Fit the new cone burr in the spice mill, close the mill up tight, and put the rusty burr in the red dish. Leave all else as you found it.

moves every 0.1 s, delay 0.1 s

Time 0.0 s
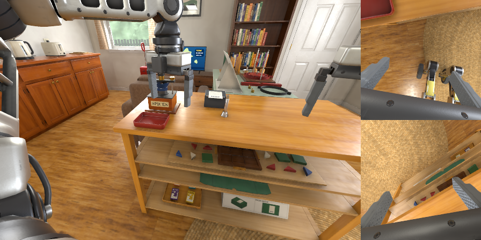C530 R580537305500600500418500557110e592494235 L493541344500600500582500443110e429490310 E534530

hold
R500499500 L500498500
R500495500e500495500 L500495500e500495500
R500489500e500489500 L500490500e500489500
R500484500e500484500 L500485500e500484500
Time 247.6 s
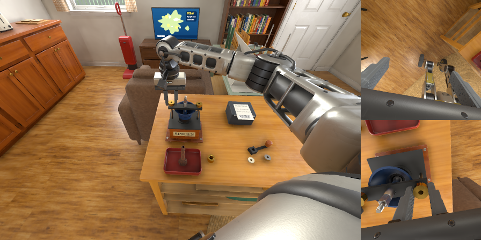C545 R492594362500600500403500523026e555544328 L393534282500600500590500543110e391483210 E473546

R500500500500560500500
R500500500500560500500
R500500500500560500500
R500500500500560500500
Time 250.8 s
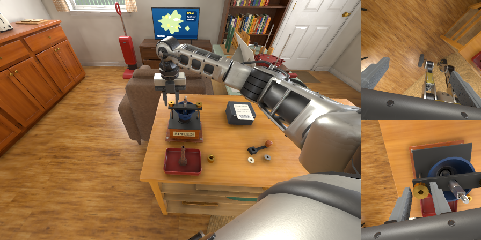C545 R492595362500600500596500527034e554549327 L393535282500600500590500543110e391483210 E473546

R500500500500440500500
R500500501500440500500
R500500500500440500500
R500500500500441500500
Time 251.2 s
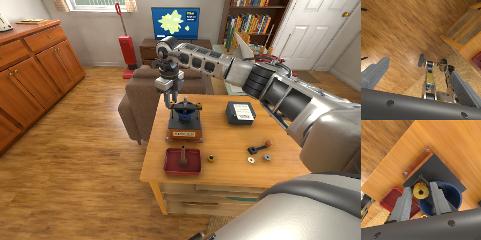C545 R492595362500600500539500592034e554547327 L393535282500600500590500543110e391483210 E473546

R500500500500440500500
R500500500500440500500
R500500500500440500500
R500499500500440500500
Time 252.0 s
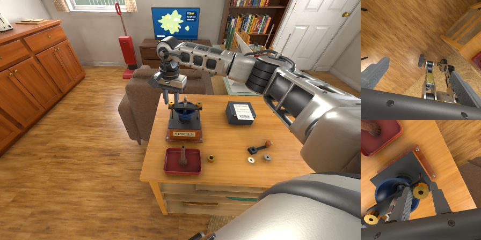C545 R492595362500600500402500518034e555543328 L393535282500600500590500543110e391483210 E473546

R500500500499440500500
R500500500499444500500
R500500500500465500500
hold
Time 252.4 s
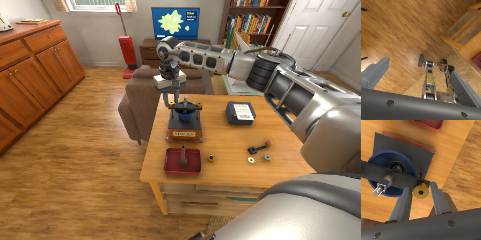C545 R492595362500600500420500440034e555542328 L393535282500600500590500543110e391483210 E473546

hold
R500500500500500500500
hold
R500500500500500500487
hold
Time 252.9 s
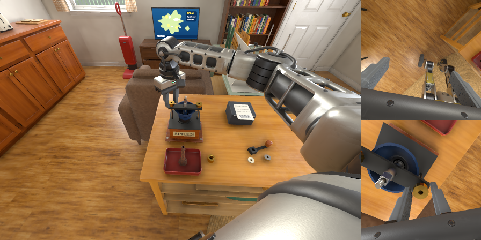C545 R492595362500600500423500436031e555542328 L393535282500600500590500543110e391483210 E473546

hold
hold
R500500500500504500500
R500500500500525500500
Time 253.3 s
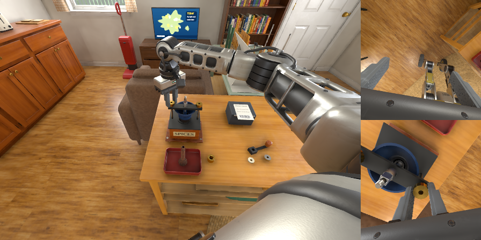C545 R492595362500600500421500438026e555542328 L393535282500600500590500543110e391483210 E473546

R500500500500547500500
R500500500500558500500
R500500500500560500500
R500500500500560500500
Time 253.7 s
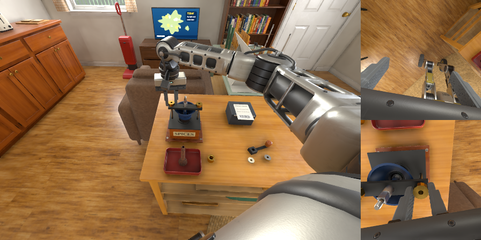C545 R492595362500600500401500512026e555543328 L393535282500600500590500543110e391483210 E473546

R500500500500560500500e499506499
R500500500500560500500
R500500500500560500500
R500500500500560500500
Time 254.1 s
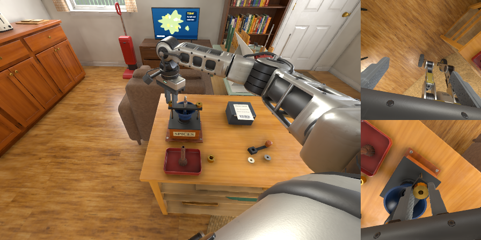C545 R492595362500600500447500585026e555546327 L393535282500600500590500543110e391483210 E473546

R500500500500560500500
R500500500500560500500
R500500500500560500500
R500500500500560500500
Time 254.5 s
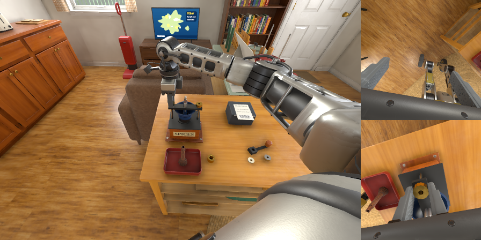C545 R492595362500600500533500594026e554547327 L393535282500600500590500543110e391483210 E473546

R500500500500560500500
R500500500500560500500
R500500500500560500500
R500500500500560500500e497509498
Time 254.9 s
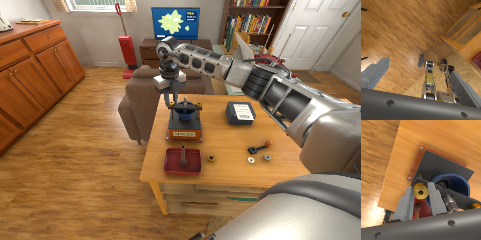C545 R492595362500600500594500533026e554549326 L393535282500600500590500543110e391483210 E473546

R500500500500560500500
R500500500500560500500
R500500500500560500500
R500500500500560500500
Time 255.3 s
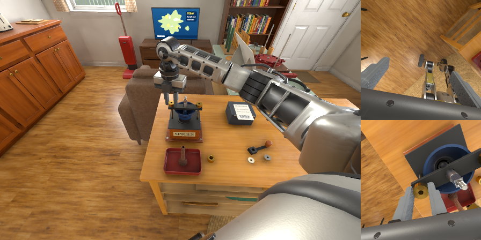C545 R492595362500600500585500447026e553553326 L393535282500600500590500543110e391483210 E473546

R500500500500560500500
R500500500500560500500
R500500500500556500510
R500500500500535500508
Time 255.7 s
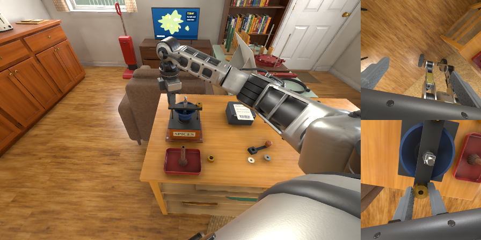C545 R492595362500600500514500401031e552555325 L393535282500600500590500543110e391483210 E473546

R500500500500513500500
hold
R500500500500496500500
R500500500500475500500
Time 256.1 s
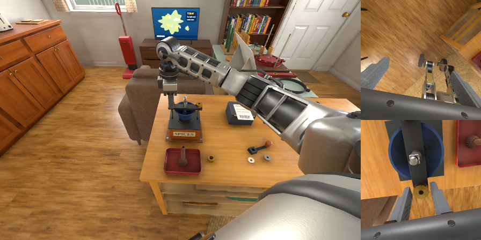C545 R492595362500600500504500400034e551556325 L393535282500600500590500543110e391483210 E473546

R500500500500452500500
R500500500500442500500
R500500500500440500500
R500500500500440500500
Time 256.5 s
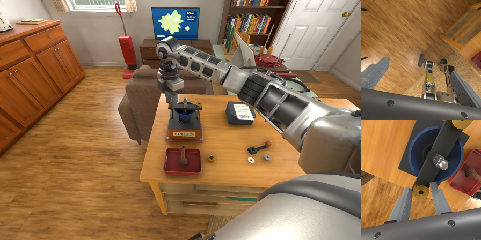C545 R492595362500600500574500433034e553553326 L393535282500600500590500543110e391483210 E473546

R500500500500440500500
R500500500500440500500
R500500500500440500500
R500500500500440500500
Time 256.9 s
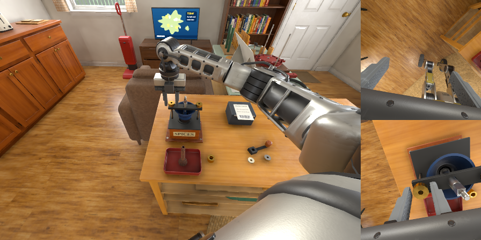C545 R492595362500600500599500516034e554550326 L393535282500600500590500543110e391483210 E473546

R500500500500440500500
R500500500500440500500
R500499500500441500500
R500500500500441500500
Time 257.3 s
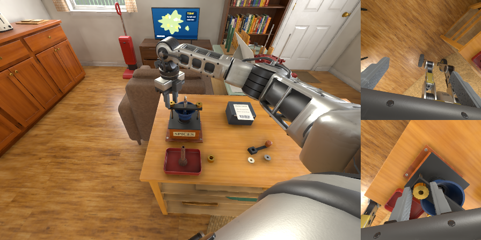C545 R492595362500600500550500587034e554548327 L393535282500600500590500543110e391483210 E473546

R500500500500440500500
R500500500500440500500
R500500500500440500500
R500500500500440500500
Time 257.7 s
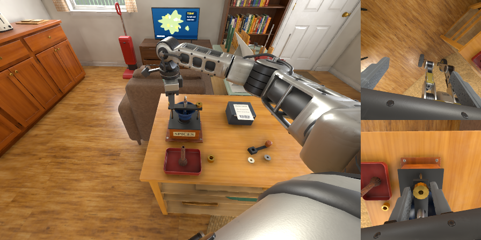C545 R492595362500600500463500593034e555546327 L393535282500600500590500543110e391483210 E473546

R500500500500440500500
R500500500500440500500
R500500500500440500500
R500500500500440500500
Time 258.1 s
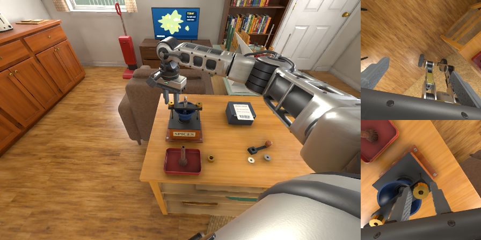C545 R492595362500600500404500529034e555544327 L393535282500600500590500543110e391483210 E473546

R500500500500440499500
R500500500500440499500
R500500500500444500480
R500500500500465500500
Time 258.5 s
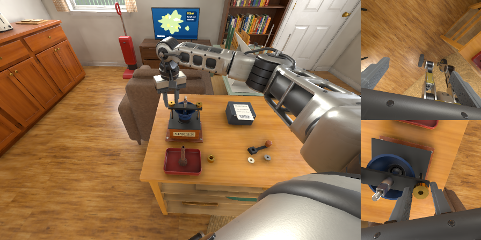C545 R492595362500600500416500446029e555542328 L393535282500600500590500543110e391483210 E473546

R500500500500487500500
hold
R500500500500504500500
R500500500500524500500
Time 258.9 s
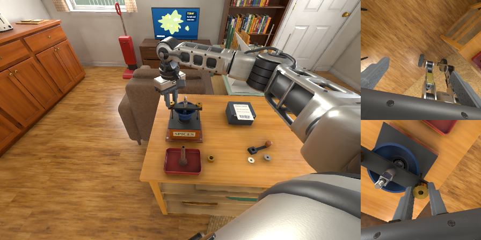C545 R492595362500600500422500438026e555542328 L393535282500600500590500543110e391483210 E473546

R500500500500546500500
R500500500500556500500
R500500500500558500500
R500500500500558500500
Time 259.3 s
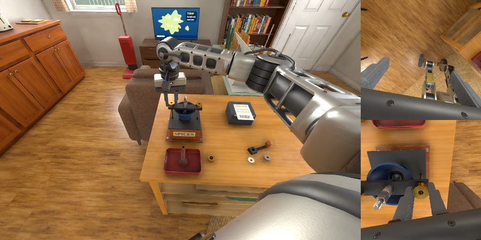C545 R492595362500600500400500509026e555543328 L393535282500600500590500543110e391483210 E473546

R500500500500558500500
R500500500500558500500e499506499
R500500500500558500500
R500500500500558500500
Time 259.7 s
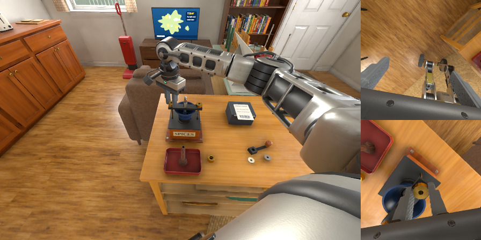C545 R492595362500600500442500582026e554545327 L393535282500600500590500543110e391483210 E473546

R500500500500558500500
R500500500500558500500
R500500500500558500500
R500500500500557500500
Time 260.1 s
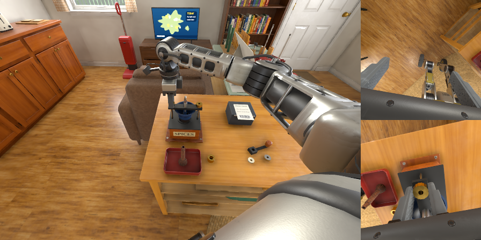C545 R492595362500600500525500597026e554547327 L393535282500600500590500543110e391483210 E473546

R500500500501557500500
R500500500501558500500
R500500500500554500500
R500500500500534500500
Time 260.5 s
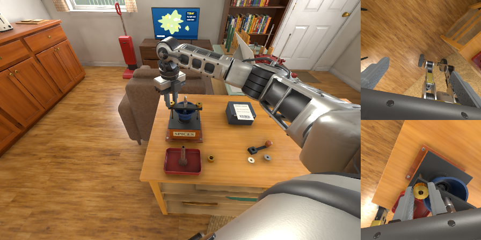C545 R492595362500600500588500547026e554549327 L393535282500600500590500543110e391483210 E473546

R500500500500513500500
hold
hold
R500500500500507500500
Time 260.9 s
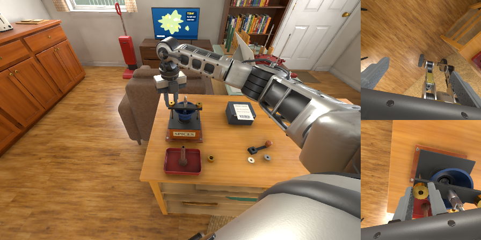C545 R492595362500600500593500536026e554549327 L393535282500600500590500543110e391483210 E473546

R500500500500515500500
R500500500500518500500
R500500500500518500500
R500500500500518500500
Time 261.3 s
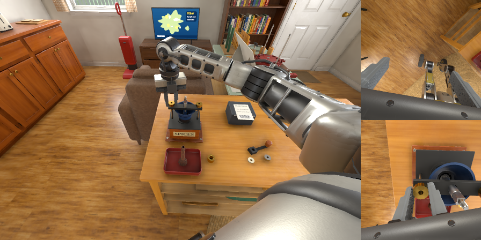C545 R492595362500600500599500512026e554550326 L393535282500600500590500543110e391483210 E473546

R500500500500519500500
R500500500500519500500
R500500500500517500500
R500500500500513500500
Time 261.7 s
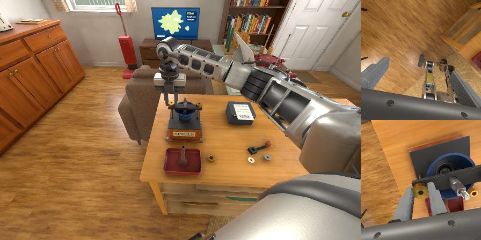C545 R492595362500600500599500485026e553550326 L393535282500600500590500543110e391483210 E473546

R500500500500509500500
R500500500500506500500e499504499
R500500500500506500500
R500500500500506500500
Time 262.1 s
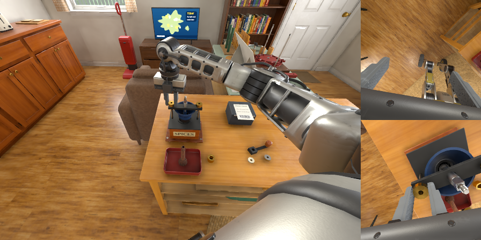C545 R492595362500600500596500473026e553551326 L393535282500600500590500543110e391483210 E473546

R500500500500507500500
R500500500500511500500
R500500500500516500500
R500500500500518500500
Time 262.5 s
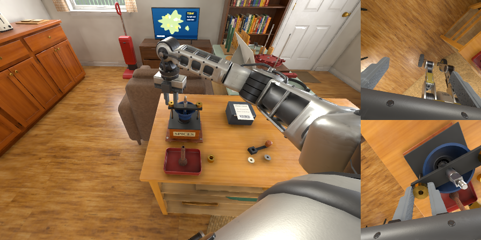C545 R492595362500600500591500458026e553552326 L393535282500600500590500543110e391483210 E473546

R500500500500517500500
R500500500500513500500
R500500500500509500500
R500500500500507500500
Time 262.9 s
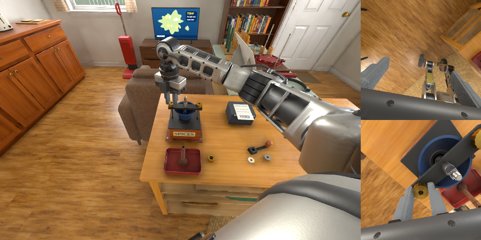C545 R492595362500600500580500441026e553553326 L393535282500600500590500543110e391483210 E473546

R500500500500506500500
R500500500500506500500
R500500500500507500500
R500500500500512500500
